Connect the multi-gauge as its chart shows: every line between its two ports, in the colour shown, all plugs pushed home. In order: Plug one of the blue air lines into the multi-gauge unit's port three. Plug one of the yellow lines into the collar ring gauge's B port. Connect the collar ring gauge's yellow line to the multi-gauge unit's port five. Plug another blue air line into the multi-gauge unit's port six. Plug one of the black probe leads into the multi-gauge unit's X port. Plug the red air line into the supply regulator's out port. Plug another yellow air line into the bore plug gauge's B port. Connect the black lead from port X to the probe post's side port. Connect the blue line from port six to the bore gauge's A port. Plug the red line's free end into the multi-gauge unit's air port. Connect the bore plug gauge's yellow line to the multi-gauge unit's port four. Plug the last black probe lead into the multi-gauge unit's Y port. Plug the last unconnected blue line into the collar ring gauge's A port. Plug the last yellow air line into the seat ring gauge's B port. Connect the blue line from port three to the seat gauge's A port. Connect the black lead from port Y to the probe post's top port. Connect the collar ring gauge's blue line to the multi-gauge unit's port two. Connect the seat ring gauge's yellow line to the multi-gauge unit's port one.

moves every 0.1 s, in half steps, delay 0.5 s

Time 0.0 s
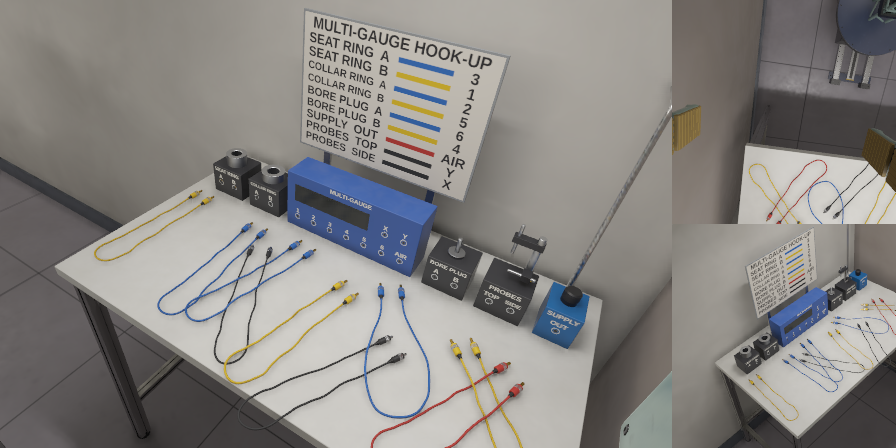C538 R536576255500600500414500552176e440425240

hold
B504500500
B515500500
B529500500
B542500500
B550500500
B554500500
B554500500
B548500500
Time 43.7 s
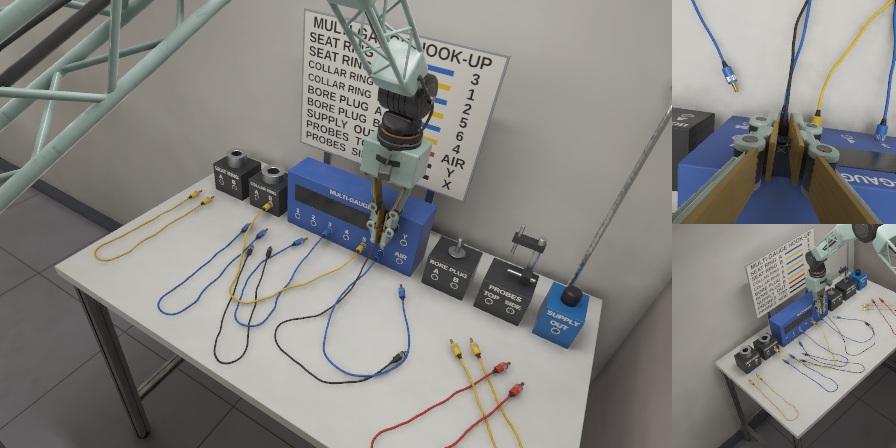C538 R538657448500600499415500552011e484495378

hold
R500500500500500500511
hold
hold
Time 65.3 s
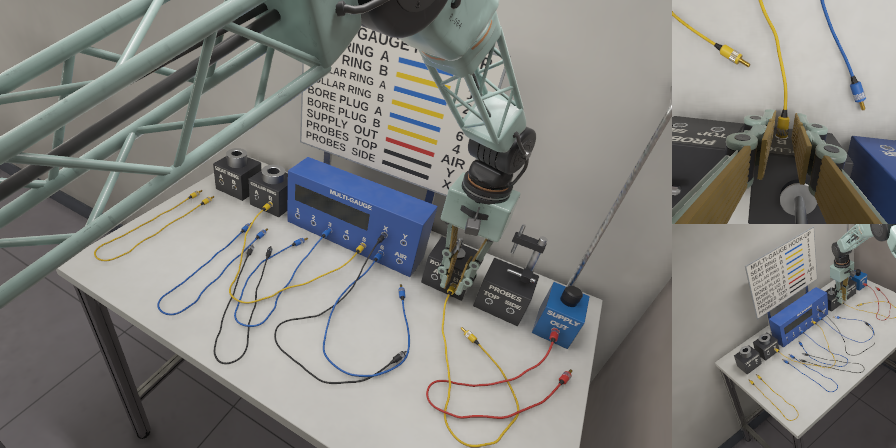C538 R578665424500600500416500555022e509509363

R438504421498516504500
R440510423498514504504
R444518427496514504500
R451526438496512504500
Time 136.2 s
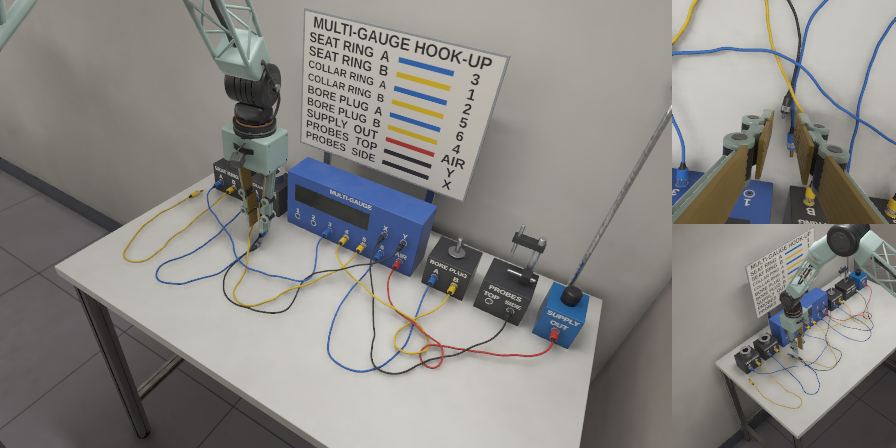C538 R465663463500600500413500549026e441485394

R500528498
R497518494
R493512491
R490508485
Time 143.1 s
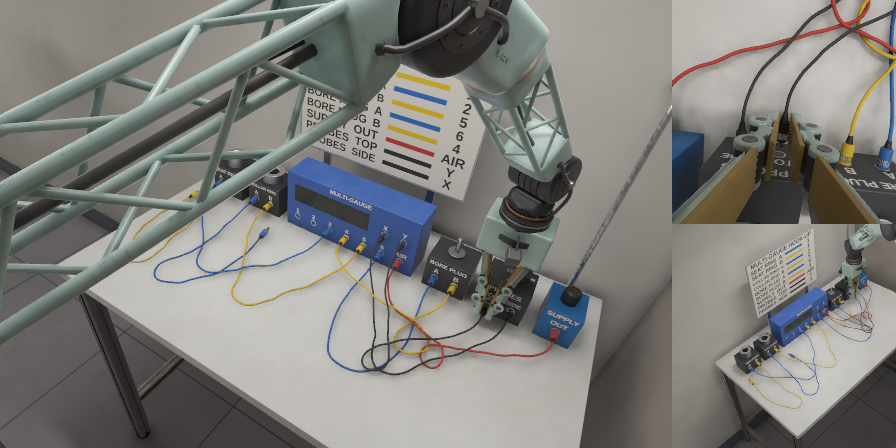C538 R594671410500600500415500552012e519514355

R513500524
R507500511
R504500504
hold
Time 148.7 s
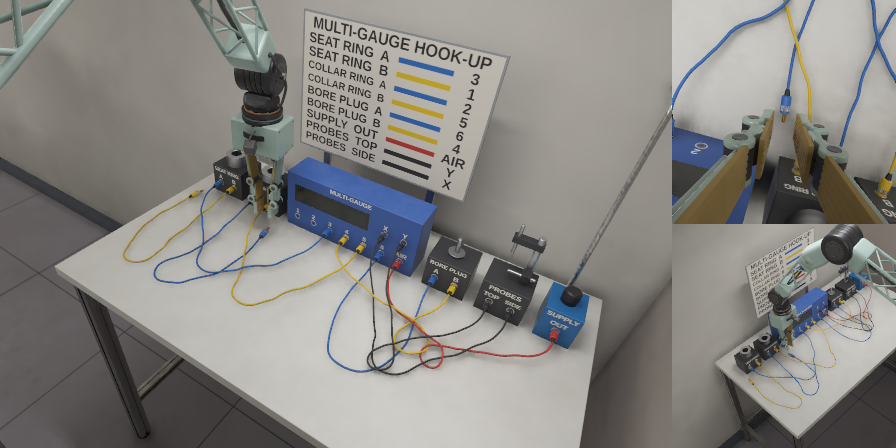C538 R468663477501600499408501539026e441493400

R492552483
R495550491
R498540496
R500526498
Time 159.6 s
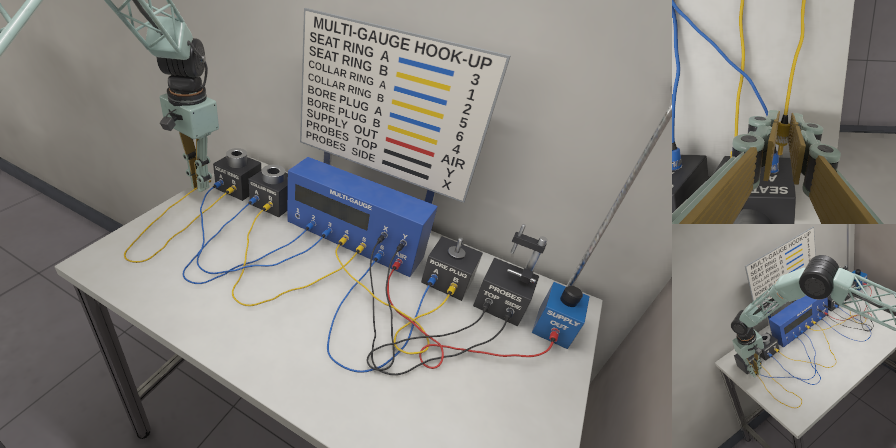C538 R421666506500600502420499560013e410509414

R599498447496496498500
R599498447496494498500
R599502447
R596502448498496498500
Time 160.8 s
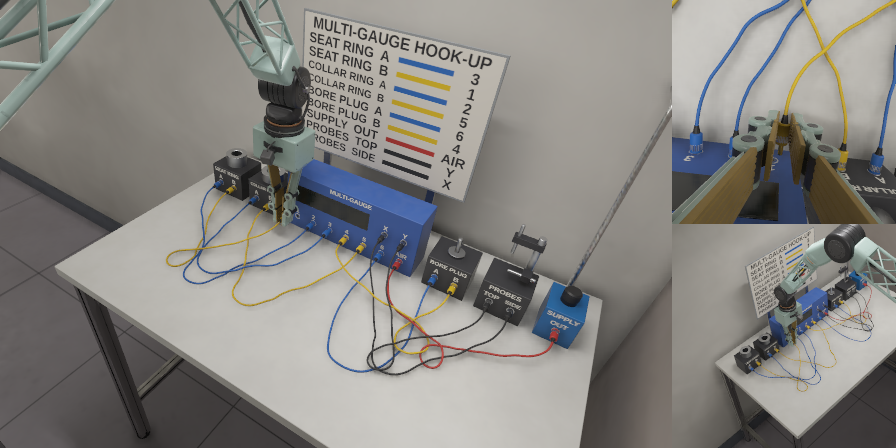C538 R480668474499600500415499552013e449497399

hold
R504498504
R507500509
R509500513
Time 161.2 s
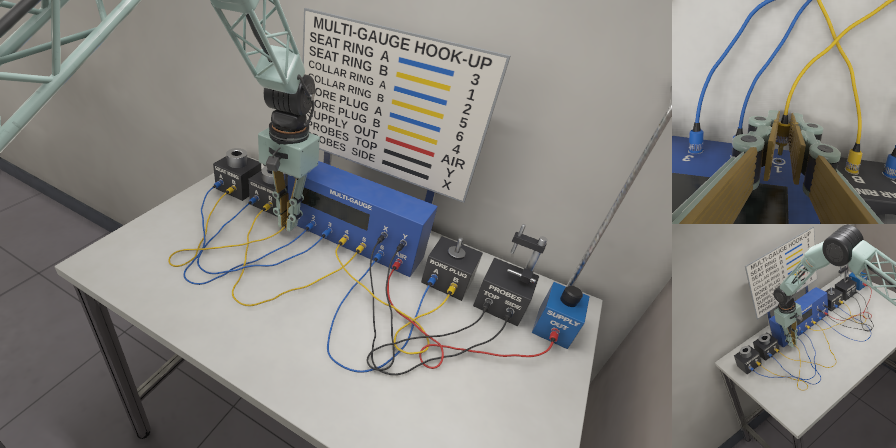C538 R482672476500600500415500552013e451502401

R509502513
R509500513
R508500515
R510500519
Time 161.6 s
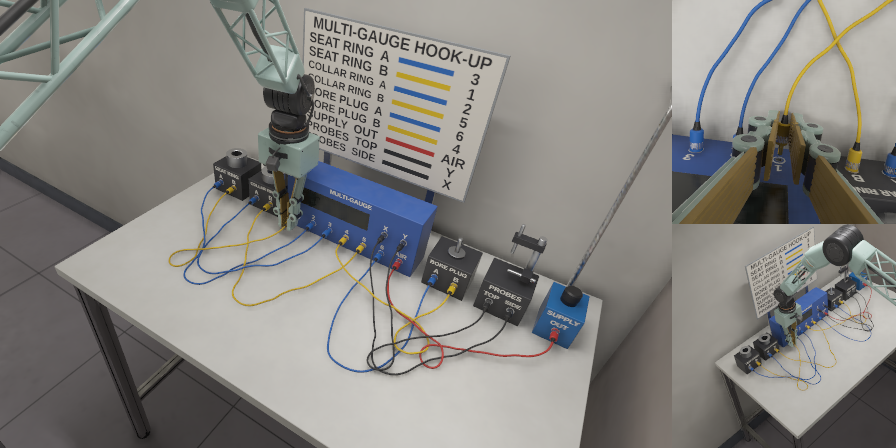C538 R482672476500600500415500552013e451502401

R512500519
R514500522
R513502524
R507500511
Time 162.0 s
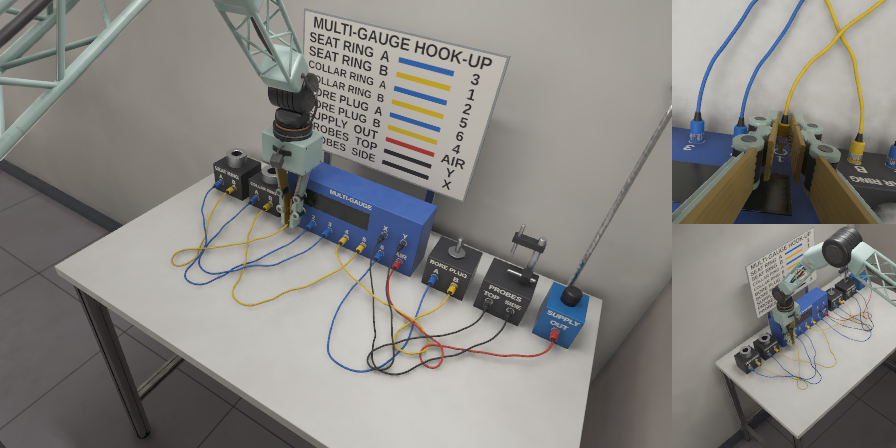C538 R484672479499600499415500552013e452504402

R504500504
R502500504
R502500504502500498500
hold
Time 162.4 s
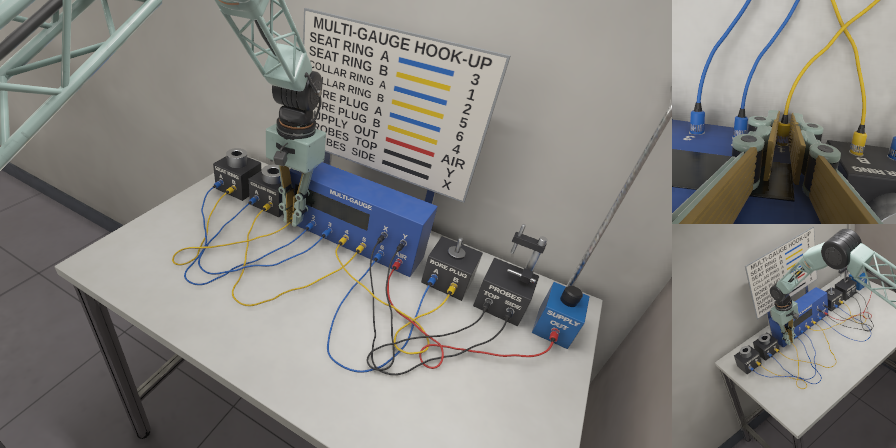C538 R485672481499600498415500552013e453507402

hold
R500500500500500500500
hold
hold
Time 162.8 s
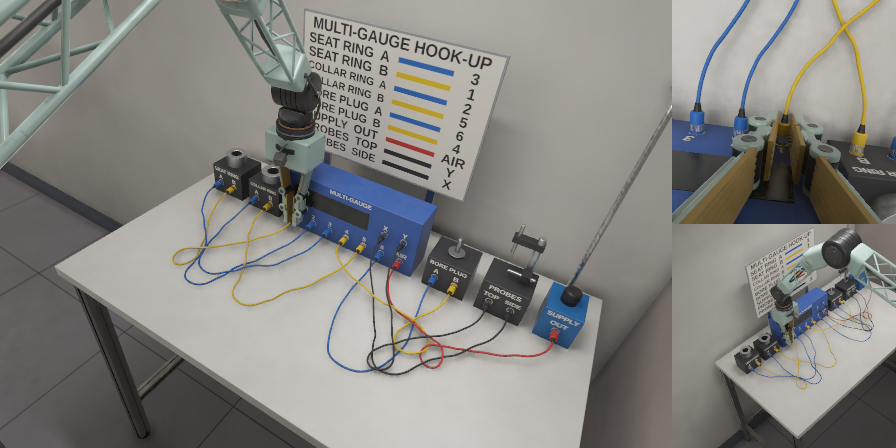C538 R485672481499600499415500552013e453506402

hold
R500500500500500500510
R500500500500500500509
hold
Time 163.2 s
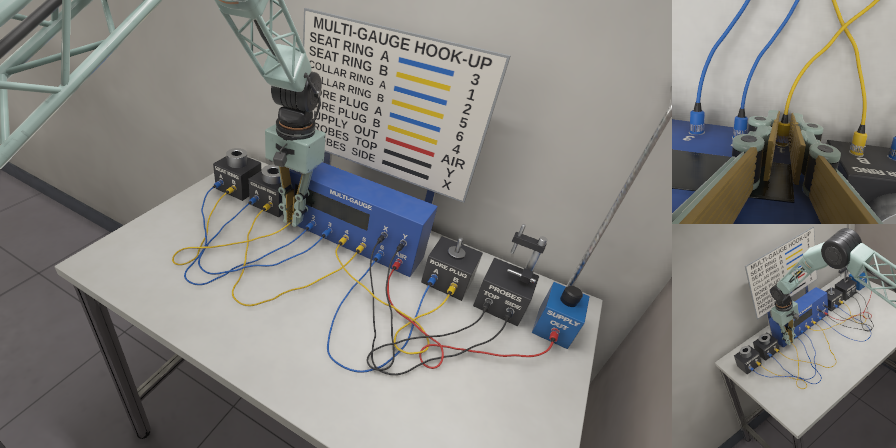C538 R485672481499600499415500552013e453506402

hold
hold
hold
R500494500
R500476498502500498500
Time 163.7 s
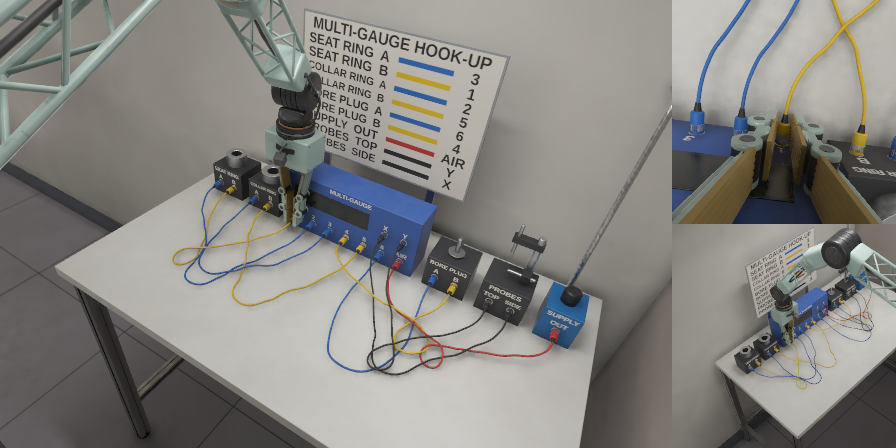C538 R485672481499600499415500552021e453506402

R497454492502500498528
R487434476
R480428460
R474428443
R471432434
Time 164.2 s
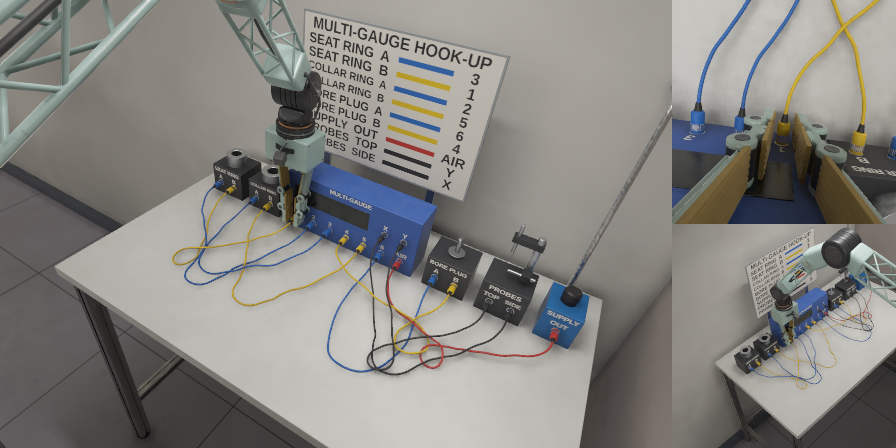C538 R485671481500600499415500552022e453506402

R468436430
R468436430
R468436428
R470436430
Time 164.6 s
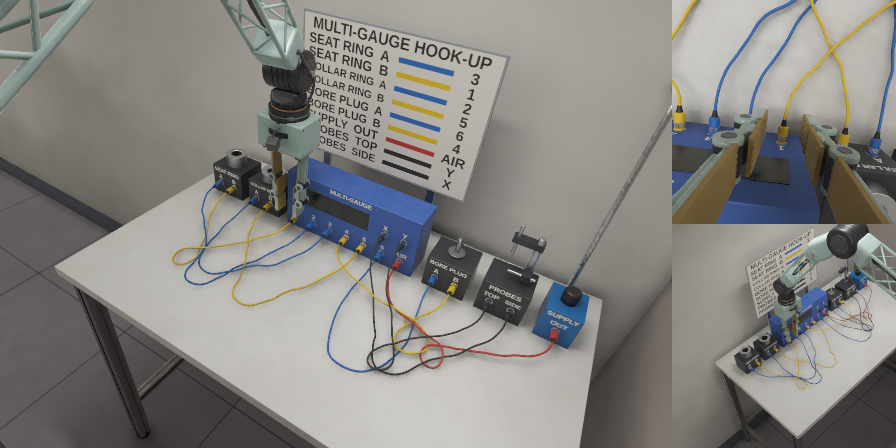C538 R482657474501600501415500552048e450493396

R470436430
R469436432
R471440434
R474448441
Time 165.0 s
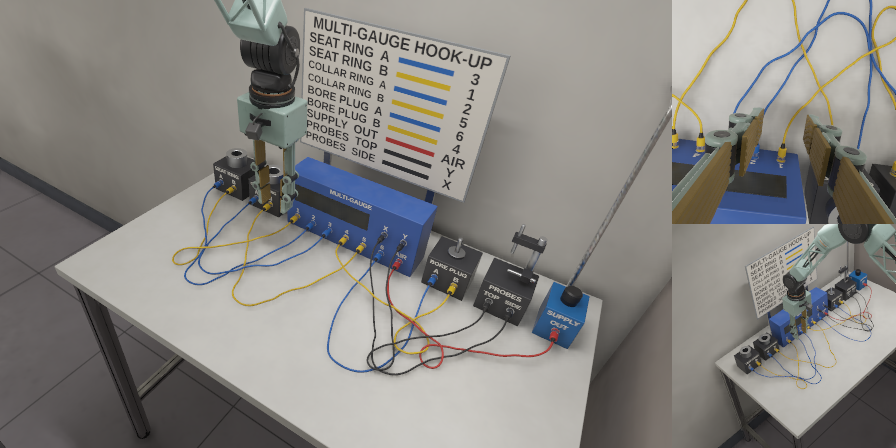C538 R475643459501600502415500552051e444474385

R481462456
R489476473
R495490489
hold
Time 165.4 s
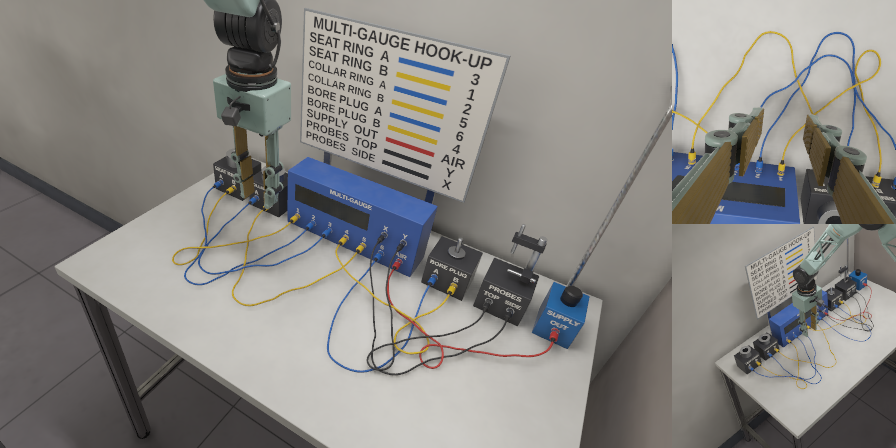C538 R468629444501600502415500552051e438457371

hold
hold
hold
hold
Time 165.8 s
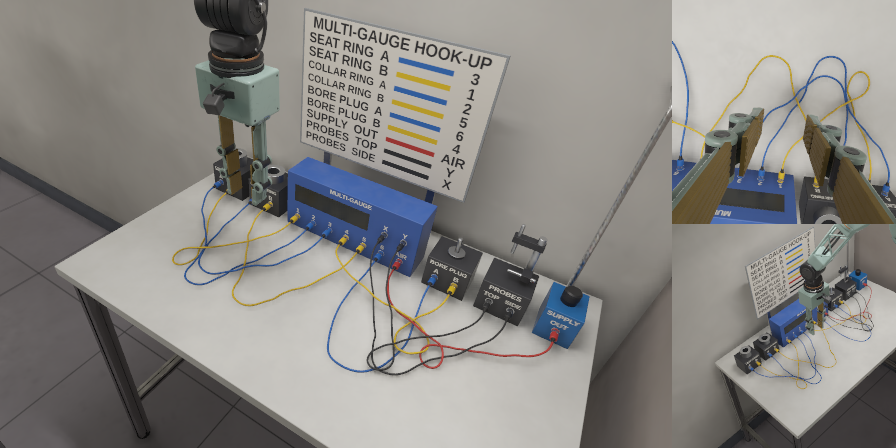C538 R464621436501600502414500552051e434448362

hold
hold
hold
hold
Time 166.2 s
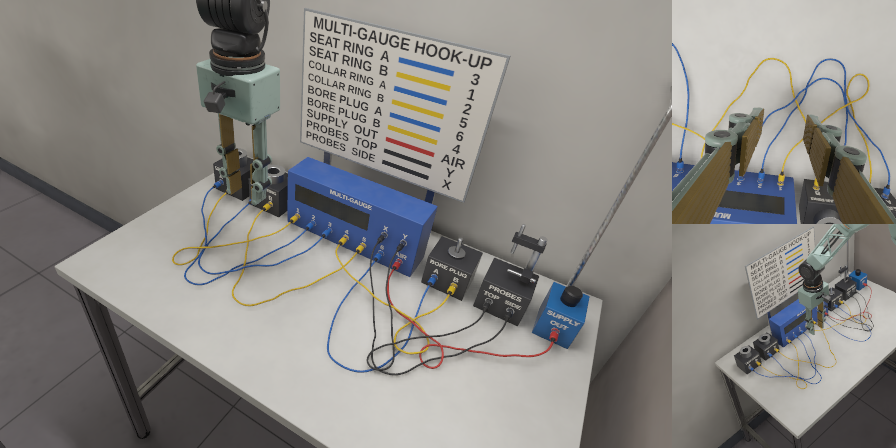C538 R464621436500600500415500552051e435449363

hold
hold
hold
hold
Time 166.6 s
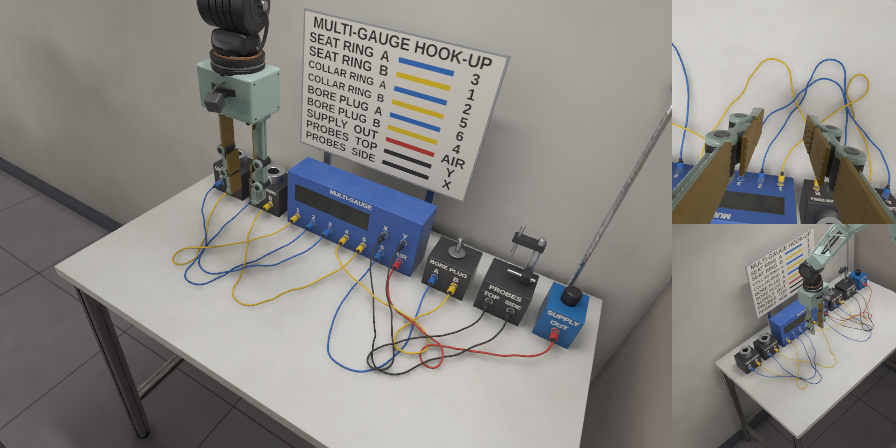C538 R464621436500600500415500552051e435449363

hold
hold
hold
hold
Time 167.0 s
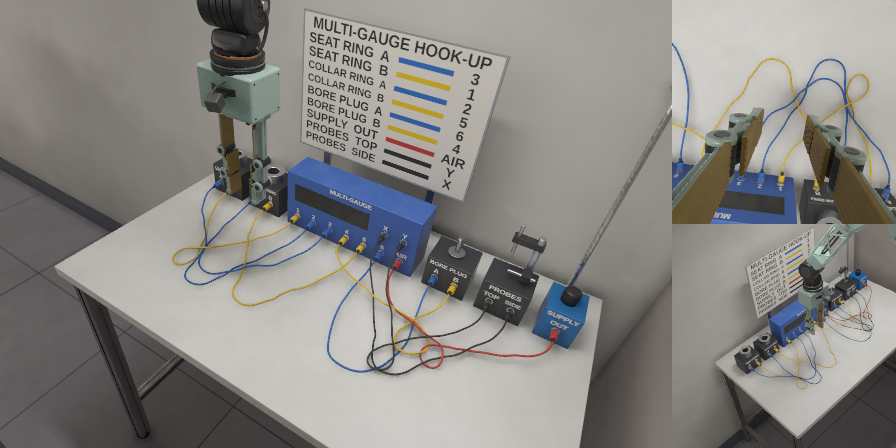C538 R464621436500600500415500552051e435449363

done
